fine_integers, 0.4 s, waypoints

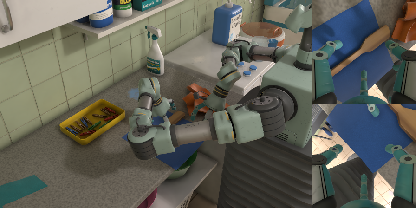R 330 71 63, 16 43 -89, 29 -88 -37, 112, tips 0 -64 147, 56 32 147, -55 32 146. L 493 121 50, 0 -43 -90, 0 -90 43, 113, tips 0 64 147, 56 -33 147, -55 -32 146. Camera -182 974 920, 53 -62 -59, -77 -64 -2
32969,7079,6307,-26831,-3576,-3013,11221,0,-6411,14665,5559,3234,14666,-5542,3180,14639,49269,12057,4964,26997,48,11,11283,0,6435,14669,5599,-3262,14650,-5548,-3209,14618

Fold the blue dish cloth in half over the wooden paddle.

32976,7049,6313,-26830,-3578,-3017,11234,0,-6412,14623,5597,3244,14661,-5580,3190,14635,42843,16637,8270,27040,-1328,1213,11328,0,6456,14666,5594,-3302,14607,-5573,-3235,14613
